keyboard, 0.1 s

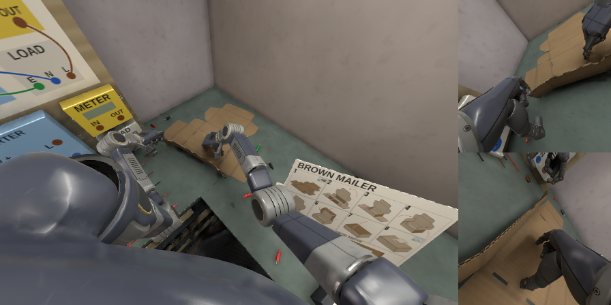R -83 648 458, 6 99 13, -91 0 41, 59, tips 15 -4 124, 15 97 125, 6 44 74, -10 41 66, -21 40 59. L -333 590 438, 3 99 12, -24 12 -96, 32, tips 16 -15 108, 16 -79 109, 7 -44 74, -10 -41 66, -22 -39 60. Base. Head 20 55. Camera 664, 0 82 57, 100 0 0

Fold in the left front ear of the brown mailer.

R> f1 x15 L> f18 w4 q1
